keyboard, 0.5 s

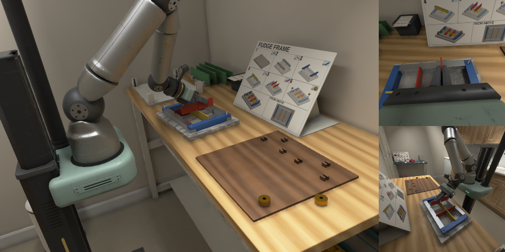R 10 422 1150, 73 57 38, 47 0 -88, 3. Camera 513, -5 42 91, 99 12 0

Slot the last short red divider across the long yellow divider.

> f12 s1 x3
